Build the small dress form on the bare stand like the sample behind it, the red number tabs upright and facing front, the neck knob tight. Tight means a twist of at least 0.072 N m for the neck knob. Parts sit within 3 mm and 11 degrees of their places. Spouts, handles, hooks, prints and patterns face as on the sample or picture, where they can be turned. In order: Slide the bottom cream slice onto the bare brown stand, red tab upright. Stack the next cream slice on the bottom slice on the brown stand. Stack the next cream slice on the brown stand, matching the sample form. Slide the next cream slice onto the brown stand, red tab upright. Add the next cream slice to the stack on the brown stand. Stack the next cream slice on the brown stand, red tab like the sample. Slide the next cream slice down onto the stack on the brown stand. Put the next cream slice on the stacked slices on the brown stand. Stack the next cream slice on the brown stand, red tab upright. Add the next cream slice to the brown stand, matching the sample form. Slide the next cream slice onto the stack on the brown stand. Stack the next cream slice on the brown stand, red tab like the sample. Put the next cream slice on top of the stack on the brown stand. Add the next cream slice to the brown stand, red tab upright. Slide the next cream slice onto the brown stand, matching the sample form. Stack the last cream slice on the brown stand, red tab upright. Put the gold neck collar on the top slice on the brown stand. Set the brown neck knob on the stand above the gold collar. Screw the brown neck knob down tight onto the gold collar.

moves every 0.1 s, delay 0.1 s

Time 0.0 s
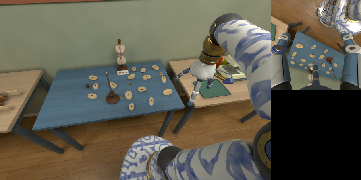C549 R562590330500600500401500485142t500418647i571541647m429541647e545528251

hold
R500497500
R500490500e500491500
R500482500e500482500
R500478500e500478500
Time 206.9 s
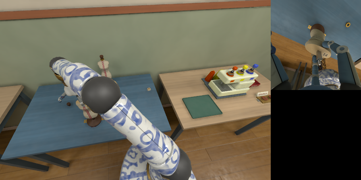C549 R419633345500600498599500514103t500389627i529514648m468516649e477553292

Ri504504499m498503499
Rm500502499
Rm501501499
hold
hold
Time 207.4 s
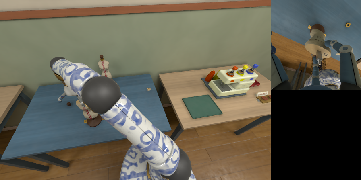C549 R419633346500600498599500514108t500389627i533518647m467518647e477553292

R491491499i500501499
R483482497500499500500
R482474496500496500500
R490469496500492500500
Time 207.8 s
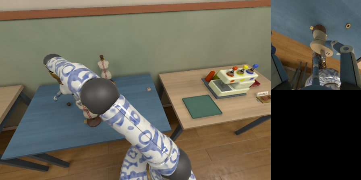C549 R413626344500600499599500517108t500389627i532519646m467518647e475556293

R513471498500488500500
R536478499500485500500
R549489499500484500500
R551499499500484500500
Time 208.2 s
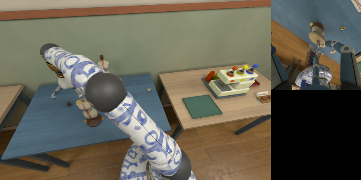C549 R425617344500600499593501537109t500389627i533519646m467518647e485546290

R550509499500484500500
R550516498500484499500
R547521498500484499500
R545525497500484499500
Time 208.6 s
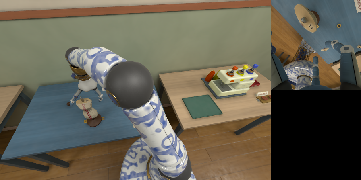C549 R446623343500600499581501559109t500389627i533519646m467518647e499536286

R543529497500484499500
R541531497500484500500
R539533497500484500500
R538534496500485499500
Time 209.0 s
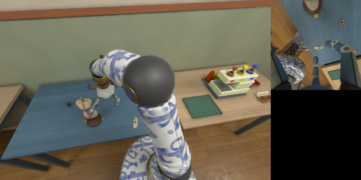C549 R465637342500600499564501576109t500389627i533519646m467518647e506533285

R537536496500484499500
R535537496500484500500
R533538496500485500500
R533539495501485500500
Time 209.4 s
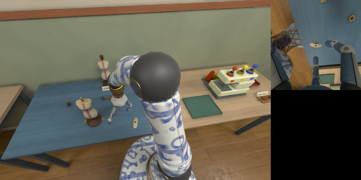C549 R480654340500600499544501590109t500389627i533519646m467518647e508534289

R532540495501484500500
R531540495500484500500
R528541496500484500500
R525541496500485500500
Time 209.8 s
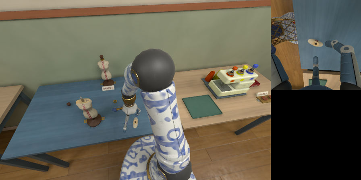C549 R494672338500600500521500598109t500389627i533519646m467518647e508539300

R518535496500490500500
R510526498500496500500
R504514498
hold
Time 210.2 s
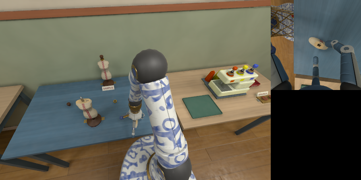C549 R499684337500600499512500599109t500389627i533519646m467518647e508545310

hold
hold
hold
R500510501501499500500
R500519501
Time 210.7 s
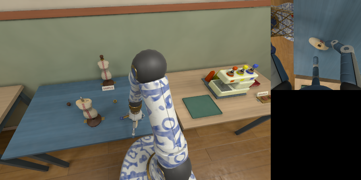C549 R499684337500600500512500599109t500389627i533519646m467518647e507546311

R499519500
R499514500
R500507500
hold
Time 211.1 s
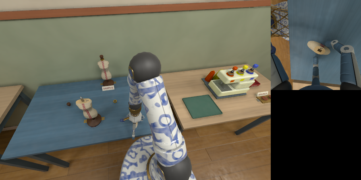C549 R499692337500600500511500599109t500389627i533519646m467518647e506551316

hold
Ri495497501m507497500
Ri496498501m504498501
Ri496498501m505498501
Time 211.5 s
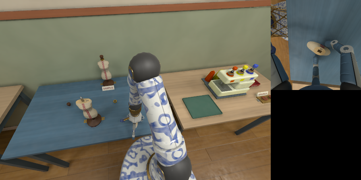C549 R499692337500600501511499599104t500389627i530517647m471517647e506551316

Ri495497500m505497500
Ri495497500m506496500
Ri494497500m507496499
Ri494497500m507496499
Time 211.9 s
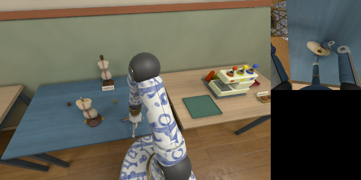C549 R499692337500600501511499599096t500389627i525514647m476513647e506551316

Ri494496499m507496499
Ri494496499m507496499
Ri493496498m507497498
Rm507498498
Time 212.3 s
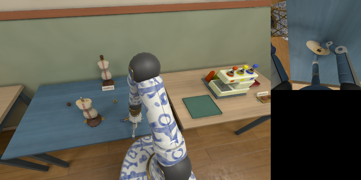C549 R499692337500600501511499599090t500389627i522511647m480510647e506550316

Ri493499498m507499498
R500499500
R496490502500498500500i493500499
R492480504500495500500
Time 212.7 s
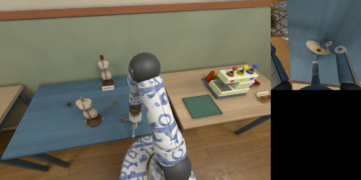C549 R498690337500600500510500599090t500389627i522511648m480510647e506549314

R486474506500490500500
R482471508499485500500
R479470509499482500500
R478471510500482500500
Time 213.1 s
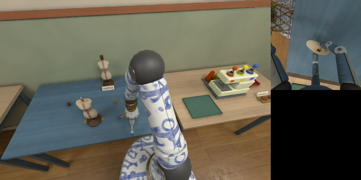C549 R491678340500600500490500599090t500389627i522511648m480510647e507543306

R478472510500482499500
R477471509500482499500
R477472509500482500500
R477472509500482500500
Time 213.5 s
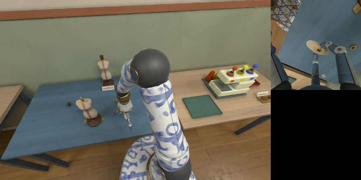C549 R481665345501600500463500593090t500389627i522511648m480510647e508539301

R477472509500482500500
R476472509500482500500
R477472508500482500500
R477472507500482500500
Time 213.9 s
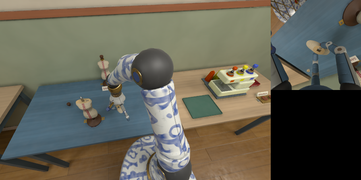C549 R471653348501600501439500579090t500389627i522511648m480510647e509538298

R476472507500482500500
R476472507500482500500
R475472507500482500500
R476473506500483500500
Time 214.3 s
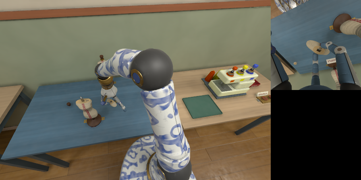C549 R460640351502600501420501559090t500389627i522511648m480510647e508538298

R475473505500482500500e492503500
R475472504500482500500
R475473504501482500500
R475473503501482500500
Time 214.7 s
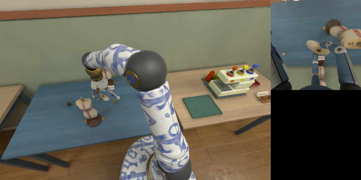C549 R449628353502600502406501535090t500389627i522511648m480510647e504540299

R474473502500482500500
R473474500500482500500
R472476498500482500500
R470479495500483500500
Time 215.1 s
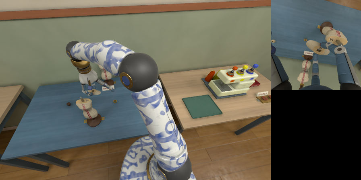C549 R437616353501600502400501508090t500389627i522511648m480510647e499543301

R469485492501483500500
R468492489501483501500
R471499491500488501500
R477504496500495500500
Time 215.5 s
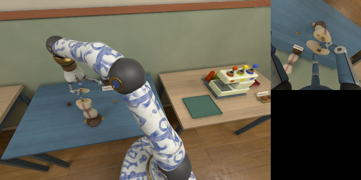C549 R424612350501600503401501485090t500389627i522511648m480510647e492548303

R487504498
R496501499
R500500500500500501500
hold
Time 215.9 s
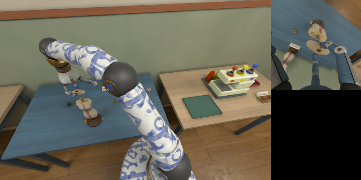C549 R421613349501600503401501484090t500389627i522511648m480510647e489551304

hold
hold
hold
R504501497
R507502494500499500500
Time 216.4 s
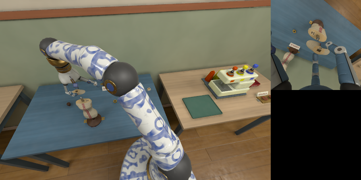C549 R421614349500600503401501484090t500389627i522511648m480510647e490550303

R508503493
R506505495
R503507497
R502508499
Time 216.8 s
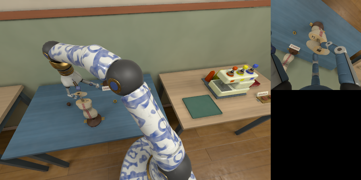C549 R424616346500600503401501483090t500389627i522511648m480510647e492547302

R501508500
R500508500
R500507500
R500506500
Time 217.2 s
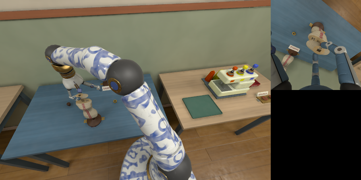C549 R424620346500600503401501483090t500389627i522511648m480510647e492547302

R500503500500499500500
hold
R501499500500500500500
hold
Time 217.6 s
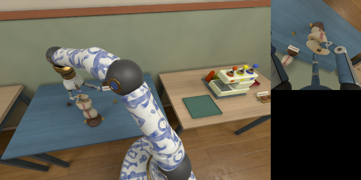C549 R424620346500600503402501482090t500389627i522511648m480510647e492547302

R500500500
hold
hold
R500500499
hold
